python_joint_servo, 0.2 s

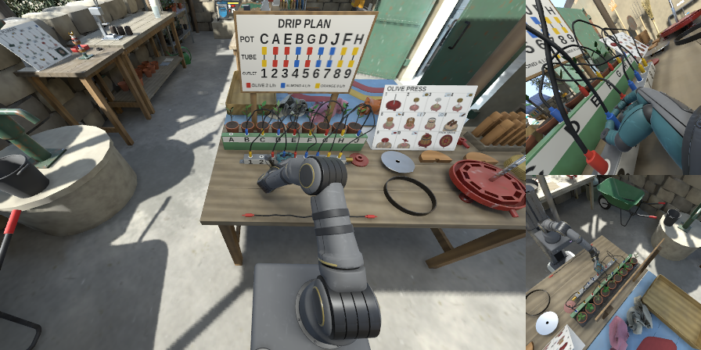R joints -4 57 21 94 48 -72 51, 654 74 895, 97 15 -17, 14 -99 -4, 2, tips 15 29 89, 16 47 91, 6 38 52. Torso joints 524. Base. Head 1 50. Camera 16 160 1492, 64 1 -77, 2 -100 0
arm.servo_j([-0.068, 1.000, 0.366, 1.643, 0.843, -1.254, 0.896])
arm.gripper.move(0.002)
arm.move_thumb(0.015, 0.029, 0.089)
arm.move_index(0.016, 0.047, 0.091)
arm.move_middle(0.006, 0.038, 0.052)
torso.move(0.524)
base.move(0.000, 0.000, 0.000)
head.move(0.019, 0.874)

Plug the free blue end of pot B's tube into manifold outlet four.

arm.servo_j([-0.073, 1.025, 0.361, 1.630, 0.837, -1.256, 0.904])
arm.gripper.move(0.000)
arm.move_thumb(0.017, 0.043, 0.082)
arm.move_index(0.018, 0.033, 0.082)
